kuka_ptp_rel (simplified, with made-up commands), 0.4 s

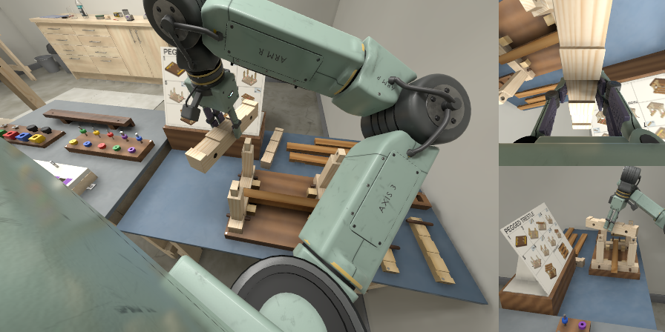R joints 14 114 -57 116 -69 111 -73, 502 276 312, 29 2 -96, -3 100 1, 44. Torso joints 607. Base. Head 31 49. Camera 223 41 574, 56 34 -75, 52 -85 0

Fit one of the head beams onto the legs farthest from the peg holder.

PTP_REL {A1 9.92, A2 -3.99, A3 5.39, A4 10.44, A5 2.48, A6 -4.50, A7 -15.09}
GRIP(31.8)
